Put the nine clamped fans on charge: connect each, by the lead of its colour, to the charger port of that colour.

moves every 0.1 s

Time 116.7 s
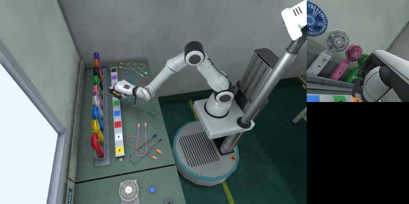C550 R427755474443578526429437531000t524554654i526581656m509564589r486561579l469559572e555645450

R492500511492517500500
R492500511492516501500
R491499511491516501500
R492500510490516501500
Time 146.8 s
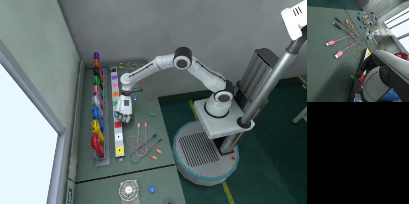C550 R446777433465593489519495402000t524553655i526579657m509562598r486558588l469557579e542659458

hold
hold
hold
hold
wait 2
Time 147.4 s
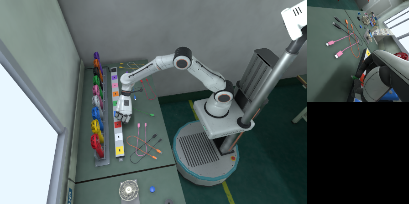C550 R446777433466593489519495402000t524553655i526579657m509562598r486558588l469557579e542659458

R498503499
R495507499
R496509499
R498506500
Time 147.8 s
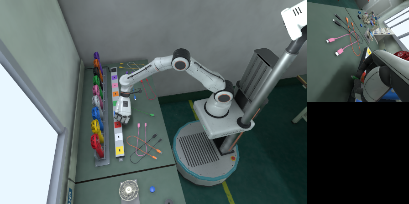C550 R444780433466593489519495402000t524553655i526579657m509562598r486558588l469557579e540662458

R500505500
R500504500
R499503499
R499502499
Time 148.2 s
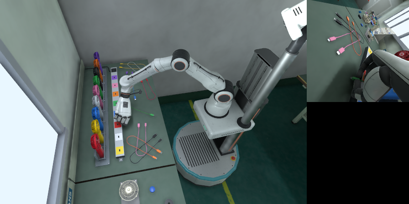C550 R444781433466593489519495402000t524552655i526579656m509562598r486558588l469557579e539663458

hold
hold
R499502500t500502500i500498500
R499504500t500501500i500499500
R499506500t500499500i500501500
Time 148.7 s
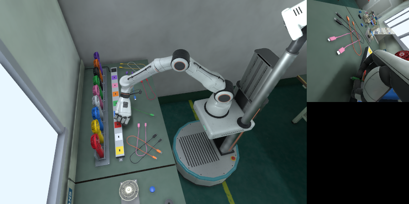C550 R444782433465593489519495402000t524551655i526579656m509562598r486558588l469557579e539663458

R500509500t500502499i500499500m499500507r500499506l501498505
R500509499t500504499i500497499m500500505r500500504l501499503
Rm500500502r500500502l501500501
Rt501505499i500495499m500500498r500501498l500501498
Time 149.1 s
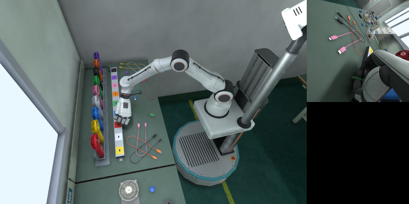C550 R444783433465593489519495402000t524551654i526580656m509562602r486557591l470556582e539664458

Rt501506499m500500497r500501497l500500497
Ri501495499m500500497r500501497l500500498
hold
Rm500500498l500500499
Rt500502500i500498500m500500501l501500500
Rt500499500i499500500r500500501l500500501
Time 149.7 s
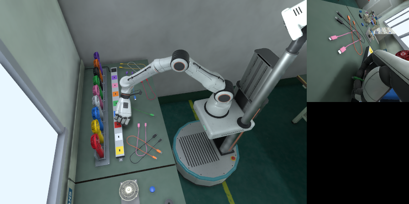C550 R444783433465593489519495402000t524551654i526580656m509562599r486558588l470556580e539664458

Rt500498500i499501500
Ri500502500
R500502500i500501500
hold
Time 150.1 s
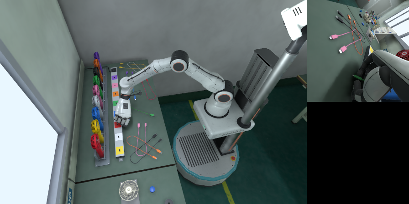C550 R444785433466593489519495402002t524549654i526582656m509562600r486558589l469556581e538665458

hold
R501498500
Rt500506501i500496501m499500505r500499505l501499504
hold
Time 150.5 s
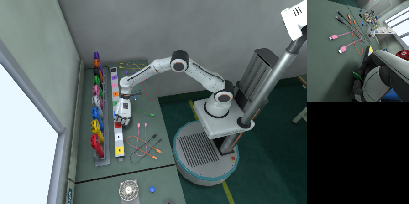C550 R444784433465593489519495402000t524551655i526581657m509561603r486557592l469556583e538664458

Ri500496500
Rt501501498i501497498
Rt501506495i501492495m500501498r500500497l501501497
Rt502512493i502488493m500500495r500500496
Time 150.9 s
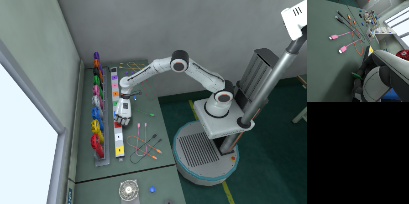C550 R444784433466593489519495402000t524554653i526578655m509562603r486557592l470556583e538664458

Rr500500496l501501496
Rt501506498i501494497m500500495r500500496l501501496
Rt501504499i501496499m500500496r500500496
Rm500500496r500501496l500501497
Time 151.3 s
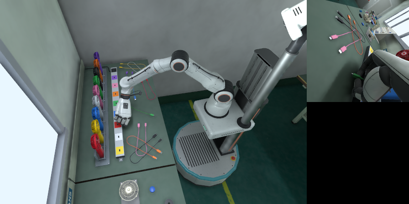C550 R444784433466593489519495402000t524554654i526578656m509562597r486557587l470557578e538664458

Rm500500496r500501496l500501497
R502499500m500500496r500501496l500501497
Rt501503499i500496498m500500496r499501496l500501497
R503497501i500497498m500501496r499501496l500501497
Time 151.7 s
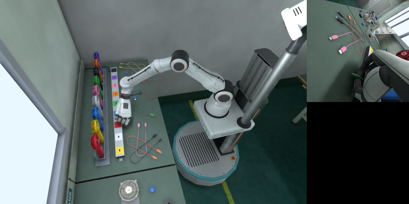C550 R444784433465593489519495402000t524554654i526578656m509562592r486559582l469558574e539664458

R504494501
R506489501m500502498r500502498l500501498
R508484501t501503499
R508480502501500499500r500502499
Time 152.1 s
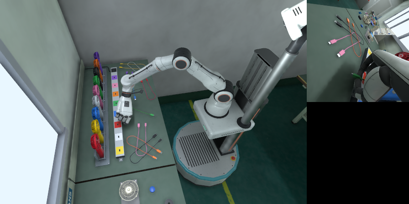C550 R447779434465593489519495402000t524554654i526578656m509564589r486560580l469560572e541660458

R509481504502501496500
R510485506504503492500
R511491507506505489500i500498499l501499501
R511495507507506487500i501497498
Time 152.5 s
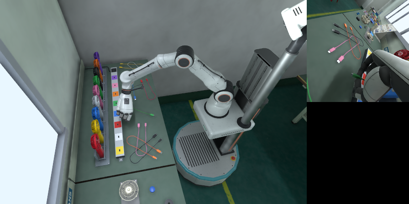C550 R452774437477597497513500401000t524554654i526578656m509564589r486561580l469559572e544656457

R512497507507507486500t501504498i501496498
R512499507507507486500t501502499i500497499
R512500507507506487500t501503499i500497499
R512502508507506487500i500498499l500501500
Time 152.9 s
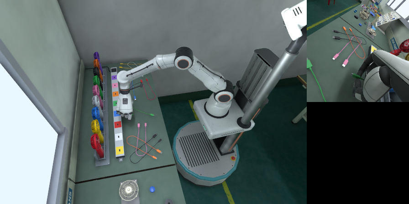C550 R458774441498600509504509400000t524553654i526578656m509564589r486561580l469559573e543658456

R512502508507507487500i501497499
R512503507507507487500m500500501
R512505507507506486500l501499500
R511506507506506487500
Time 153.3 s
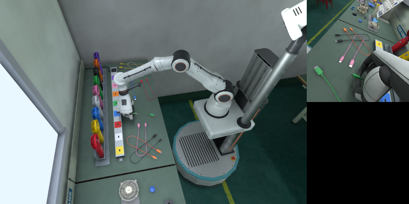C550 R464776445520596518496519402000t524553654i527578656m509564590r486561580l469559572e540662455

R510507506506506488500t501504498i500496498
R509510505505505490500t501504499
R508514504504503493500i500497499r500500501
R506514504502501496500l500500501
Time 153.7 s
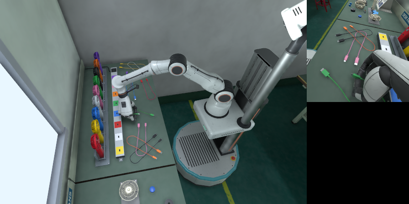C550 R468780447533592523493526404000t524554654i526578656m509564590r486561580l469559572e536668455

R503512502
R502509500
R501506499
R500503500t500502499i500498499
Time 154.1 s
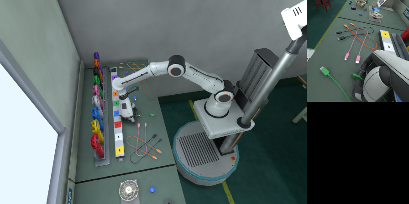C550 R469785447535591523494527404000t524554655i526578657m509564590r486561581l469559573e534670455

Rt500499500i500499500
R501500500i500501500
Rt501498500i500502500
Ri500503500
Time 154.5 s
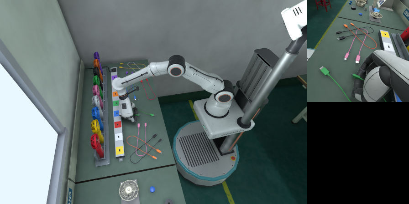C550 R468785447534591523494526404000t524551655i526579656m509564590r486561581l469559573e534670455

Rt500497500i499504500
Rt500492500i498512501m500498504r500499502l500499502
Rt500492500i498514501m500499505r500500505l501497507
Rt500495500i498514501m500499511r500497508l501499505
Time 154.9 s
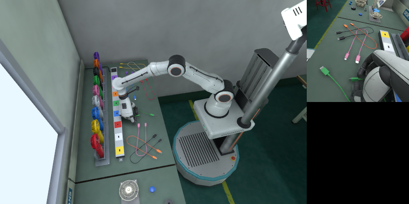C550 R468785448534591522494526404010t524544655i525588656m509562594r486560584l469557578e534670455

Ri498511501m500499510r500499505l501499503
Rm500500508l501500502
Rr500500503l500500502
R501500499m500500503l500500502
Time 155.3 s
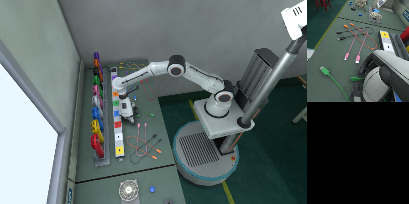C550 R468784448534591522494526404013t524543655i524593655m509562604r486559589l469557580e534670456

R501496499i499504503m500500502r500500503l500500502
R501490499i499502503r500500503l501500502
R501483500l501500502
R499477501497500500500i501495499r500499502
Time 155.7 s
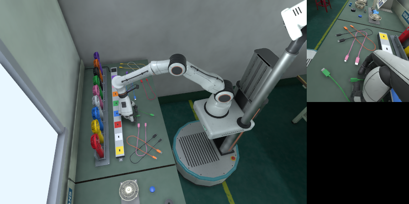C550 R468779447534591522494526404014t524543655i524596658m509562605r486558593l470557583e535668455

R494475502489500501500i501494499l500499502
R493481502488501501500i501495499
R497491502493501500500
R500498500i500499499l501500500
